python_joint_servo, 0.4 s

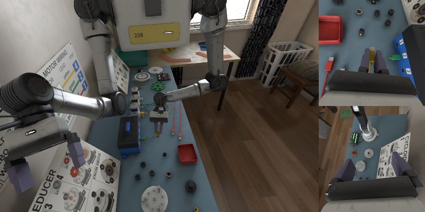R joints 30 -5 15 112 16 -99 158, 592 -253 1187, 70 28 -66, 30 -95 -9, 94. L joints 3 18 -84 101 -49 -72 -96, 237 -24 848, 79 -16 -59, -21 -98 0, 15. Torso joints 524. Base. Camera 758 -35 1480, -75 4 -66, 10 99 -5
right.servo_j([0.524, -0.086, 0.267, 1.961, 0.271, -1.732, 2.753])
right.gripper.move(0.094)
left.servo_j([0.057, 0.320, -1.471, 1.771, -0.854, -1.255, -1.669])
left.gripper.move(0.015)
torso.move(0.524)
base.move(0.000, 0.000, 0.000)

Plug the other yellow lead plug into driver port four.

right.servo_j([0.522, -0.087, 0.268, 1.960, 0.272, -1.729, 2.752])
left.servo_j([0.143, 0.406, -1.588, 1.825, -0.794, -1.067, -1.767])
left.gripper.move(0.000)
torso.move(0.526)
